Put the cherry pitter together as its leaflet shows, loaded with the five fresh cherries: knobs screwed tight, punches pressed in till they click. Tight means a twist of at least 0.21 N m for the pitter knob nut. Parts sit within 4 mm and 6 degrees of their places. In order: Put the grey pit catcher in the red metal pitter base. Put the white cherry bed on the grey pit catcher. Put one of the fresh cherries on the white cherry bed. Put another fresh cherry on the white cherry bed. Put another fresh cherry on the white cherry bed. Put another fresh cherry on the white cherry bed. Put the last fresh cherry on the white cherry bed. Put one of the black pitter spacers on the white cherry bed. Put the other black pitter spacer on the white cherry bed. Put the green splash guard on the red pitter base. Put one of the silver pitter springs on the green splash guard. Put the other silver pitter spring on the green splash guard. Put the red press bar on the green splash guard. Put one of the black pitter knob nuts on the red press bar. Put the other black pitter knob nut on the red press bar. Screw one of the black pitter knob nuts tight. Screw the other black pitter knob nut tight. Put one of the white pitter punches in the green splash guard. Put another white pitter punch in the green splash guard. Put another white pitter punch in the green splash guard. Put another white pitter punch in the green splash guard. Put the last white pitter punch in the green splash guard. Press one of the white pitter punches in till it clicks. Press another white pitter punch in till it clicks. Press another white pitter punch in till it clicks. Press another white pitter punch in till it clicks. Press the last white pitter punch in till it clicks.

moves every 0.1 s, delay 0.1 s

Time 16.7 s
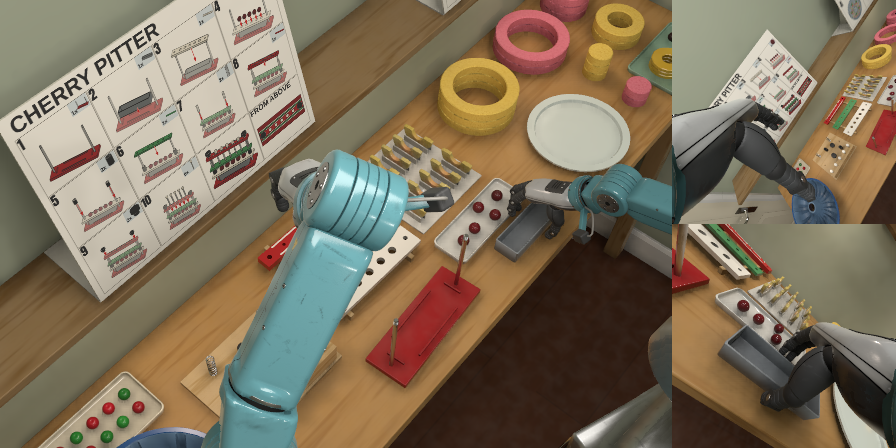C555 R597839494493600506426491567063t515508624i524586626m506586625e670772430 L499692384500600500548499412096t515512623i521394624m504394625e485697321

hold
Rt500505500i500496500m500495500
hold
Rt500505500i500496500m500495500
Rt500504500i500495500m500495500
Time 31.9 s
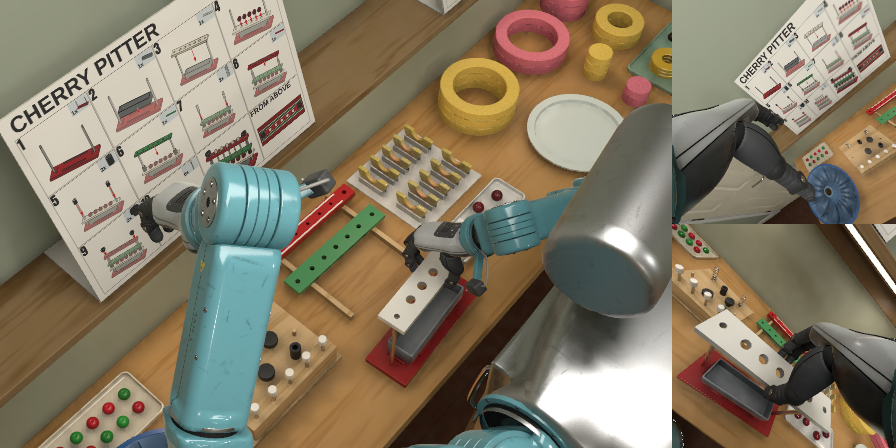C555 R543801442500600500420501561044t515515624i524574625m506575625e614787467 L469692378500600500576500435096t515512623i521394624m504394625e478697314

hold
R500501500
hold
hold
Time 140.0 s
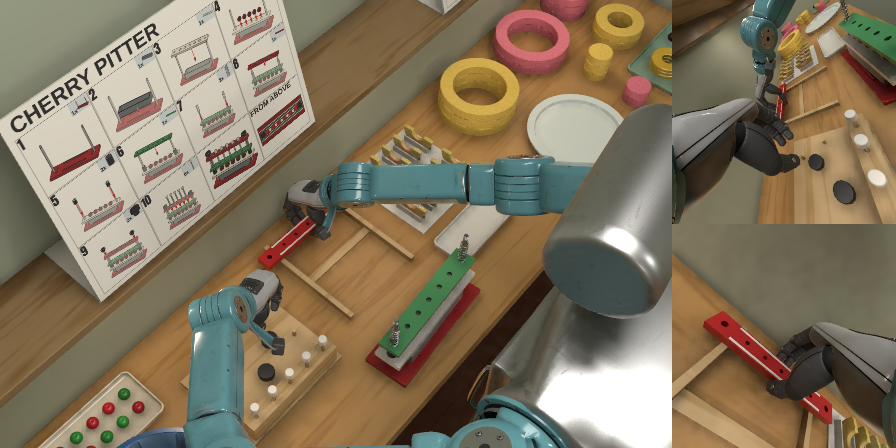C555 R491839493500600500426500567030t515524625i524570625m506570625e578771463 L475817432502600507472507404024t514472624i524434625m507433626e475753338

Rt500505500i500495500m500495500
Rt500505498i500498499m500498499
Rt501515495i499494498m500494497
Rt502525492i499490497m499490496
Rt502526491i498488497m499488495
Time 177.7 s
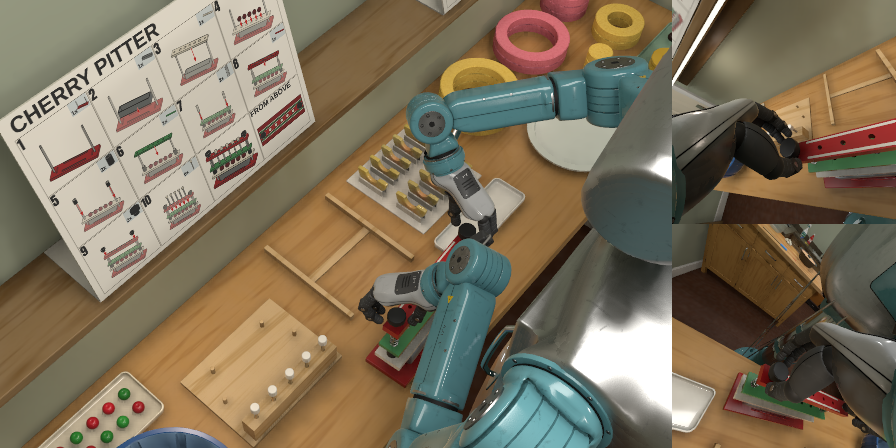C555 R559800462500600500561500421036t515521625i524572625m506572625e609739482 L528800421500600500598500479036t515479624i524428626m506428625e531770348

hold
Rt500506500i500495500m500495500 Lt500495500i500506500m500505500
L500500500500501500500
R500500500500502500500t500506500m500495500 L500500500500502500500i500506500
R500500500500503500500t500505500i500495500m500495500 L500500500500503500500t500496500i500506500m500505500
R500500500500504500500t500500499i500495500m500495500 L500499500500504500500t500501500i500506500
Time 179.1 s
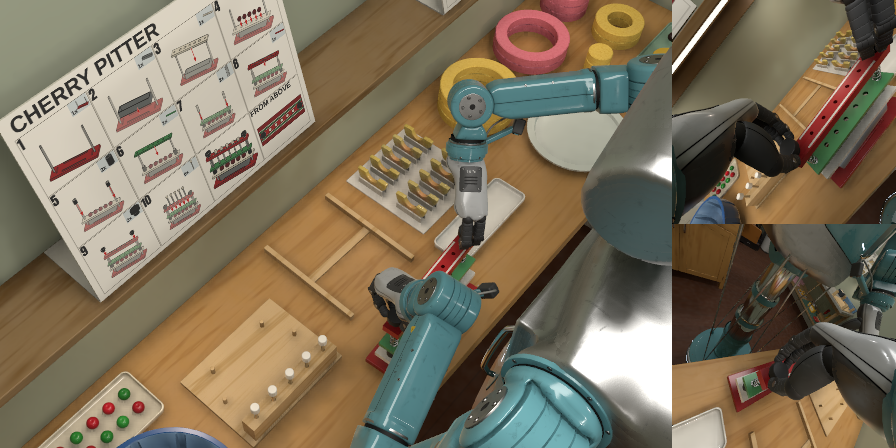C555 R559800462500600501486501401022t515528624i524565625m507566625e628740485 L528800421499600500552500415022t515473624i524436626m507436625e510764335

R500500500500557501500t502517495i498492498m499491497 L500500499500556499500
R500500500500554500500t502518495e539499490 L500500499500554499500
R499500499499552501500e534515478 L500500499499552499500
R500500499500551501500e528528468 L500500499499551499500
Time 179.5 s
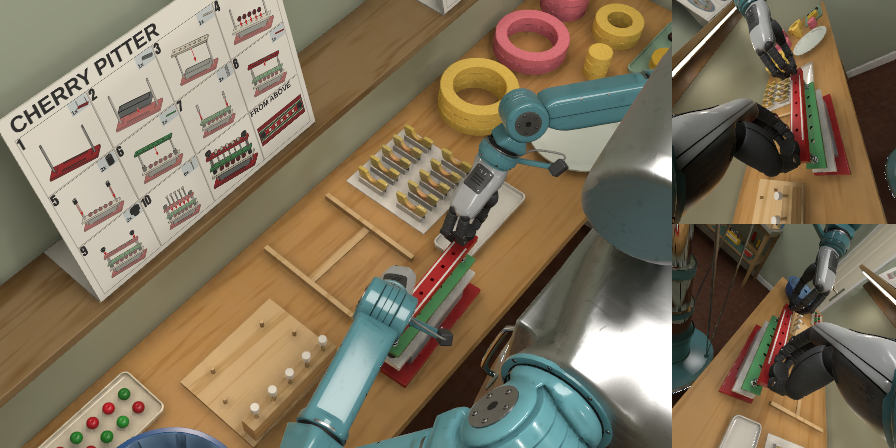C555 R559800462501600501419501442022t516529624i524565625m506566625e647738482 L528800421499600500474500403022t515473624i524436626m507436625e491749333

R500500500500550500500 L499500499499550499500
R499500500500551500500 L499500499500551499500
R499500500500554500500e499543451 L499500499500554500500
R499500501500557500500 L499500499500556500500
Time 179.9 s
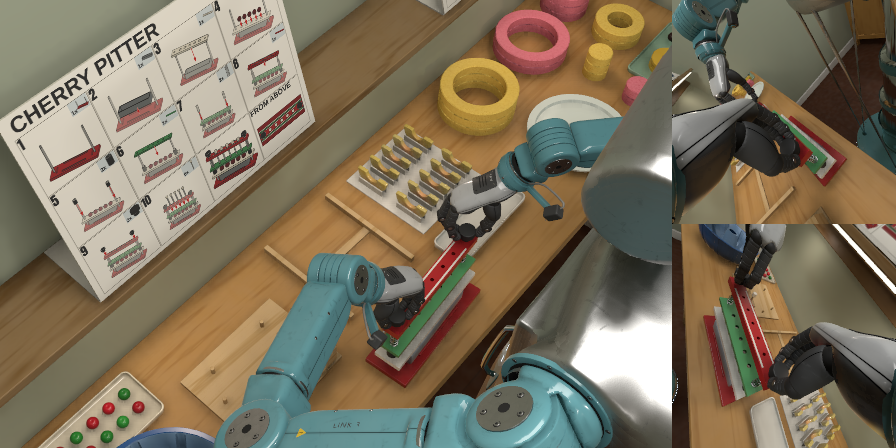C555 R559800462500600500401500511022t516529624i523565625m506565625e655750469 L528800421500600500416500445022t515473624i524436626m507436625e485738344

R499500501501558500500 L499500500499557500500
R499499501501550500500 L499500500499549500500
R500499500501536499500t500518495 L500500500500536500500e514491533
R500500500501521499500 L500500500500521501500
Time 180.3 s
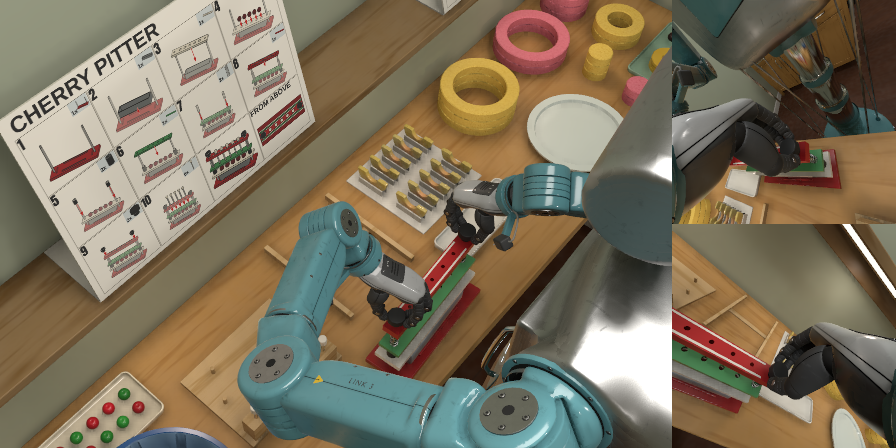C555 R559800462499600499437500578022t516528624i523565625m506565625e647768445 L528800421501600500402501520022t515473624i524436626m507436625e491735363

R499500500500509499500 L499500500500509501500
hold
hold
Rt500514496i499494498m500494497 Lt501487496i499509497m499507497
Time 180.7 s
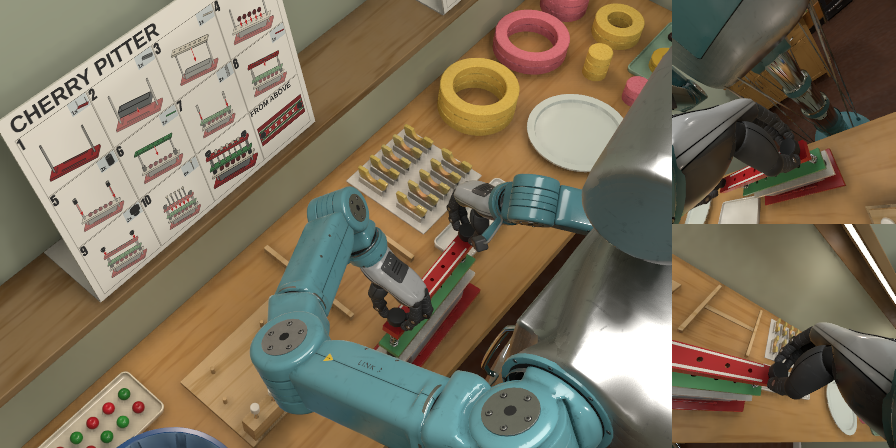C555 R559800462500600499453500588022t516528624i523565625m506565625e642770440 L528800421501600500408500538022t515473624i524436626m507436625e493734368

R500499501501498500500t500505499i500498499m500498499 L499500500500498500500t500495499i500503499m500502499
R500499501501496500500t500499500i500501500m500501500 L499500500500496500500t500501500i500499500m500499500
R500500501500493500500t500499500i500501500m500501500 L500500500500492501500t500501500
R500500500500483499500t499499500i500502500m500502500 L500500500500483501500t500502500i499498500m500498500
R500500499500471499500t499499500i500503500m500503500 L500500500500471500500t501502500i499498500m500498500
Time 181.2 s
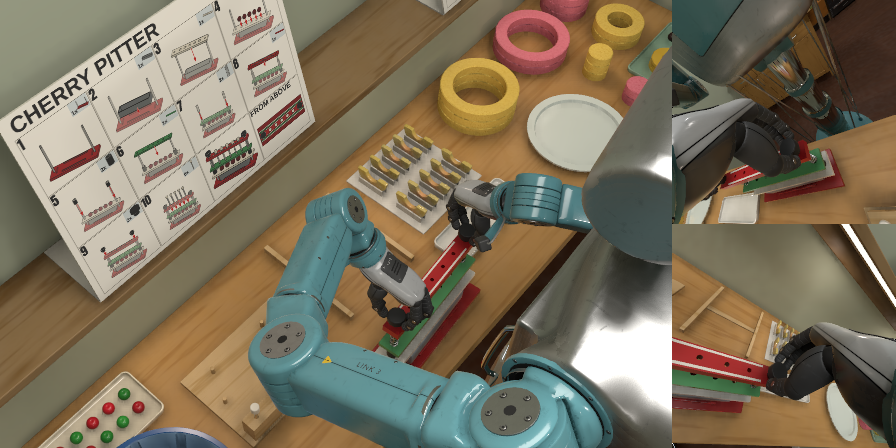C555 R559800462499600500449499586025t517526625i524566625m506566625e644770441 L528800421500600500406500533025t515474624i524434626m506434626e493734367

R499501500500457499500t499495499i500506500m500506500e527472547 L499500500500458500500t501506500i499493500m500494500
R499501499499447500500t499495499i500504500 L500500500500448500500t500505500i500493499m500494499
R500501499499443500500i500503500 L500500501501444500500t500502500i500495499m500496500
R501501499499443500500t499499500 L501500500501444499500e494512454
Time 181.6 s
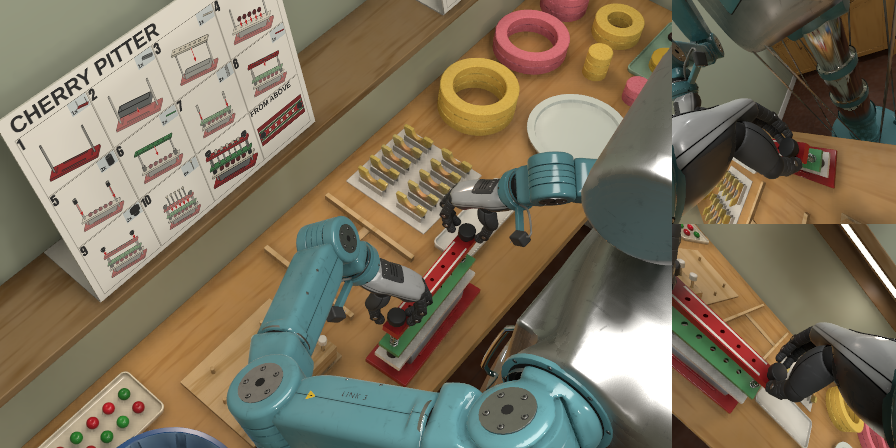C555 R559800462500600501411500546034t516522624i524571625m506571625e653759458 L528800421499600499402499478035t515479624i523429626m506429625e487736353

R501500500499444500500 L502499499501445499500i501500500e510530454
R501499500499445500500e482463541 L501499500501446499500i500501500e523540459
R501499501499446500500e473469534 L499500501501445500500
R500500502499446500500 L499500501501445501500
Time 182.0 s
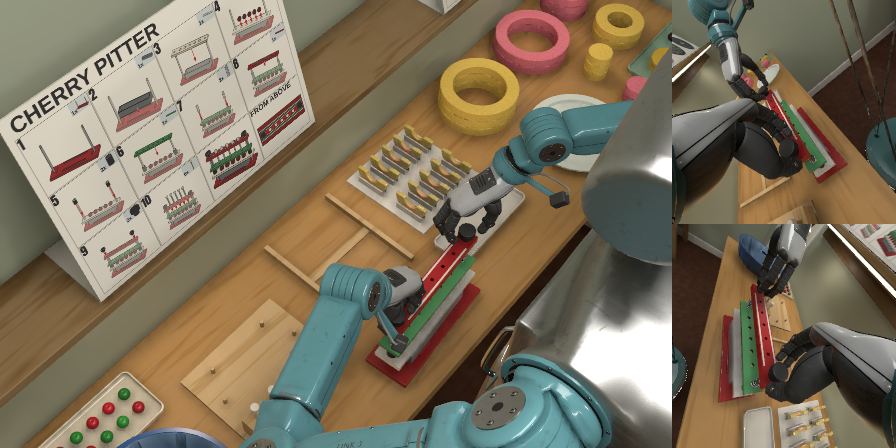C555 R559800462500600501405500468036t515521624i524572625m506572625e652742478 L528800421500600499447499415036t515479624i524427625m506428626e489747335

R500500501499445500500 L500499501501445501500
R500499499499443500500 L500499501501444501500
R500499499499443499500 L499499500501443501500
R499499499499443499500 L500499500500442501500
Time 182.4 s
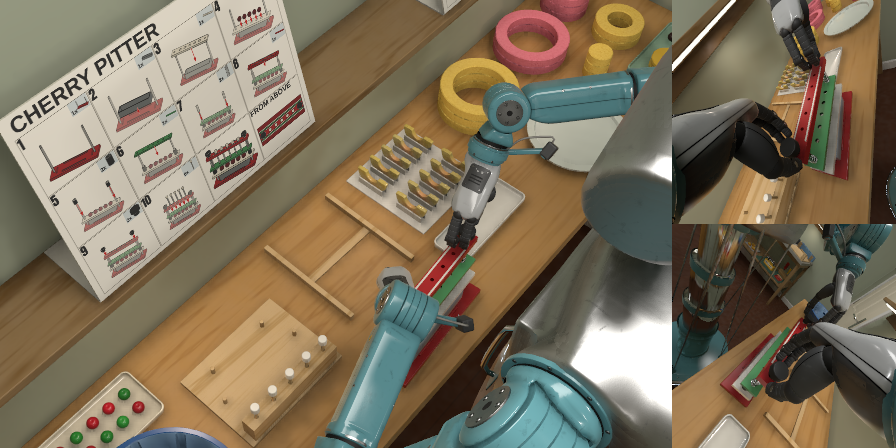C555 R559800462499600501456501410036t515521624i524572625m506572625e637739484 L528800421501600499523499403036t515479624i523428625m506428626e505761331

R499499499499442499500 L500500500500442501500e555522530
R500499500500443499500 L501500500500444501500
R500499500500454499500 L501500500499454501500
R500499500500468499500 L501500499499468501500
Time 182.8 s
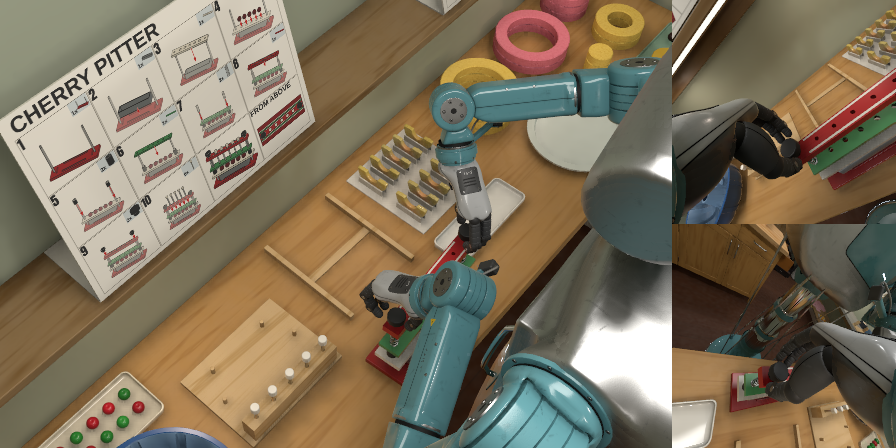C555 R559800462499600500535500406036t515521624i524572625m506572625e616740483 L527800421501600501587500450036t515479624i523428625m506428626e527771341

R500499500500482499500 L501500499499483501500
L501500500
R500500499500499500500 L500500500500499500500
hold
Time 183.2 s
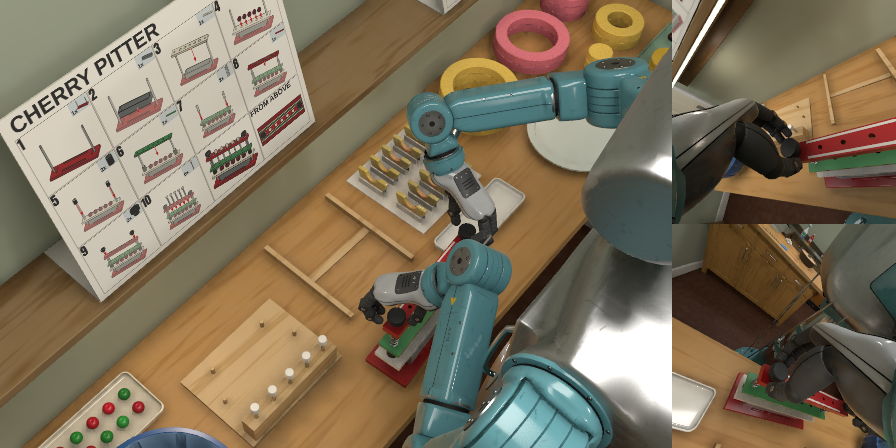C555 R559800462500600500562500421036t515521624i524572625m506572625e609739482 L528800421500600500598500479036t515479624i523428625m506428626e535771347

R500500500
Rt500505500i500496500m500496500 Lt500496500i500504500m500505500
Rm500495500 L500500501500501500500t500495500i500505500m500506500
R500500500500501500500t500505500i500496500m500495500 Li500505500m500506500
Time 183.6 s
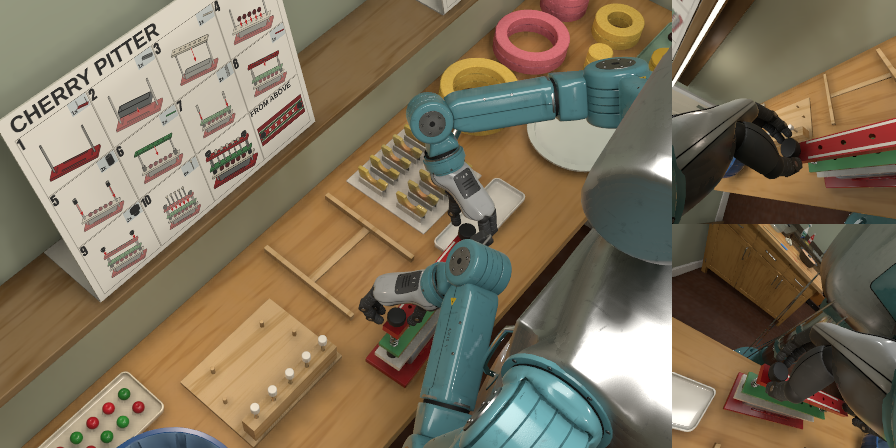C555 R559800462500600500561500421033t515523624i524570625m506570625e609739482 L528800421500600500598500479032t515477624i523430625m506430626e535771347

R500500500500502500500t500504500i500496500m500495500 L500500500500502500500t500496500i500505500m500506500
R500500500500503500500t500504500i500496500m500495500 L500500500500503500500t500501500i500505500m500506500
R500500500500505500500t500499500i500496500m500499500 L500500500500505500500i500505500m500506500
R500501500500510500500t500501500i500499500m500499499 L500500500500510500500t500497500i500501500m500502499e489499494
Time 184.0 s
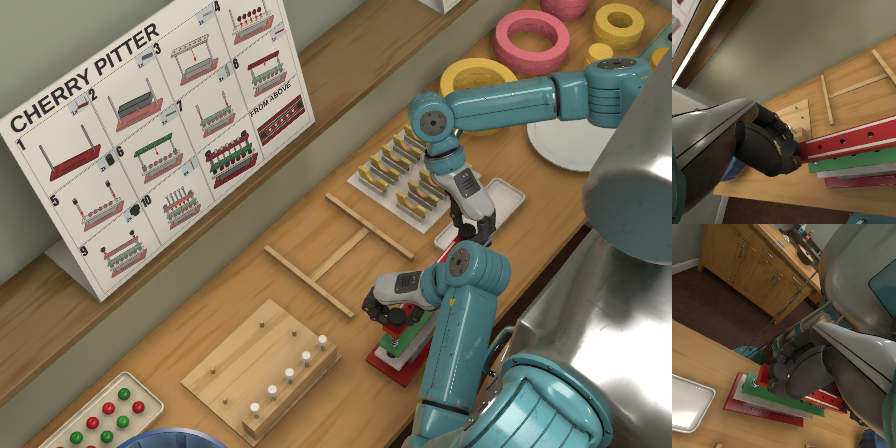C555 R559800462500600500559500419025t515526624i524566625m506566626e609739482 L528800421500600500597500475025t515476625i524435626m506436626e535771347

R500501500500519500500t501508498i499497499m500496498e513499504 L501501500500519500500t501488498i500503499m500504498
R500500500500530500500t501514496i499495498m500493497 L501501500500530500500t501481495i499506497m500506496
R500500500500542500500m500493498 L500500501500543500500t501480494i499508497m499509496
R500500500500552500500 L500500501500552500500i499510497m499510496e451485470
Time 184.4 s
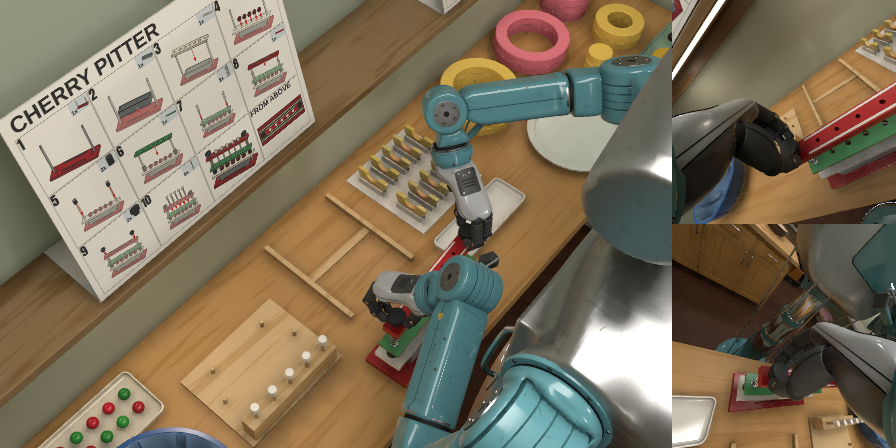C555 R559800462500600500529500404023t515528624i524565625m506565625e615739484 L528800421500600500583500444022t516473624i524435625m507436625e528771342

R500500500500556501500t502512497i499495499 L500500501500555499500
R500500500500556501500t502514497i499494499m500493498 L500500500500556499500
R500500500499556500500t502516496i499493498m500492497 L500500500500557499500
R500500500499556500500t502518495i499492498m499491497 L500500500500557499500
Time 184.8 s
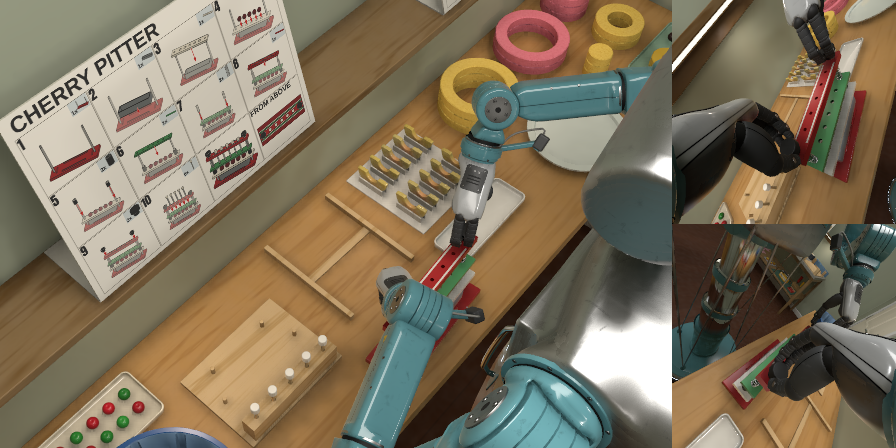C555 R559800462500600501451501413022t515528624i524565625m507565625e635740484 L528800421499600499518499402021t515473624i524436625m506437625e507762331

R500500500500555501500e539504486 L500500500500555499500
R500500499500554501500e535522472 L500500500500554499500
R500500499499554501500e526532463 L500500499500553499500
R500500499500554500500 L500500499500554499500
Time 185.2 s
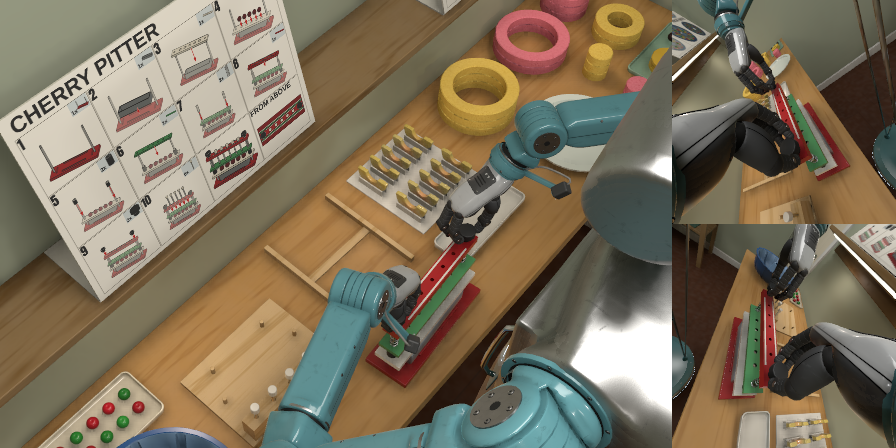C555 R559800462500600500404500474022t515528624i524565625m506565625e651742478 L528800421499600500442499418021t515473624i524436625m506437625e490748334

R499500500500556500500 L499500500500555499500
R499500500500557500500 L500500500499556500500
R500500501500558500500 L500500499500557500500
R500500501501554500500 L500500499500554500500
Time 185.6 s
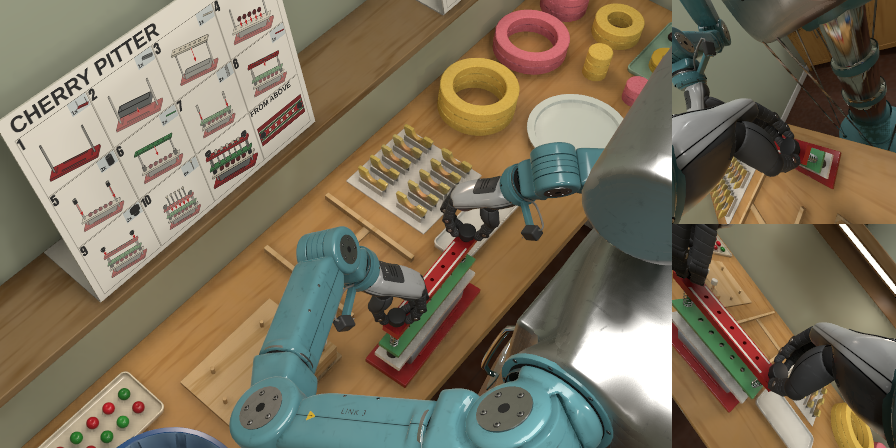C555 R559800462499600499414500551022t515528624i524565625m506565625e654758459 L528800422500600500401500484021t515472624i524436625m506437625e488740351

R500500500501542499500 L500500500500542500500
R500500500500528499500 L499499500500527501500
R500500500500514499500t501515496i499494498m500493497 L499499500500513501500t501487497i498507498m500507497
Rt500512497i499495499m501495498
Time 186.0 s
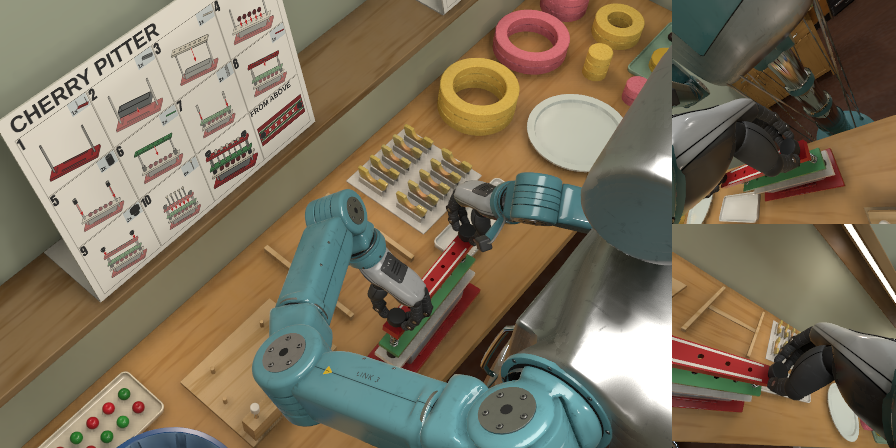C555 R559800462499600499452500588022t516528624i524565625m506564625e643770440 L528800421501600500407500537021t515472624i524436625m506436626e494737366

Rt500513497 Lt502486496i498508498m500508497
Rt501515496i499494498m500493497 Lt502483495i499509497m500509496
Rt501516495i498493498 Li499510497m500510496
R499500500t500508498i499497499m500496499 Lt501492498i499505499m500505498
R499500500500498500500t500499500i500501500m500501500 L499500500500499500500t500501500i499500500m500499500
R500500500500497500500t500499500 L499500500500497500500t500501500i500499500
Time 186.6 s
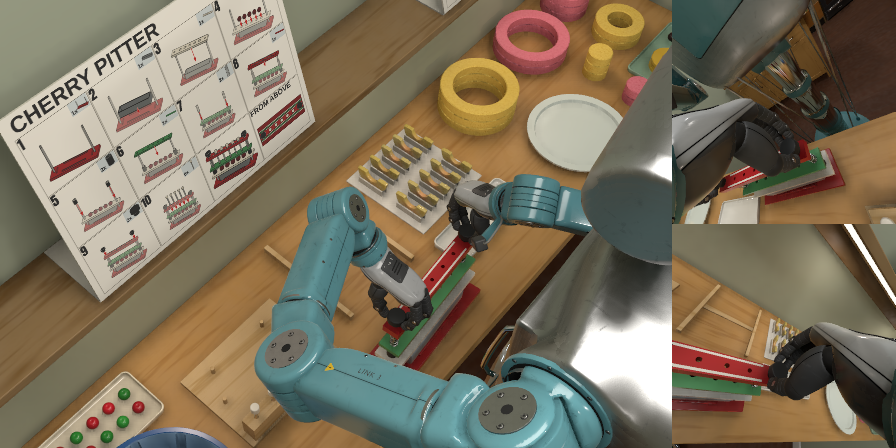C555 R559800462499600500454500589022t516527624i524565625m506565625e642771439 L528800421500600500408500538022t515473624i524435625m506436626e495737367

R500500500500495500500t500499500i500502500m500502500 L500500500500495500500t500502500i500498500m500498500
R499500500500487499500t500498500i500502500m500503500 L500500500500487500500t500502500i500498500m500498500
R500500500500476500500t500497500i500504500m500504500 L500500500500476500500t500503500i500497500m500497500
R500500500500463500500t499495500i500505500m500506500 L500500500500463500500t500505500i500495500m500493500e486506467
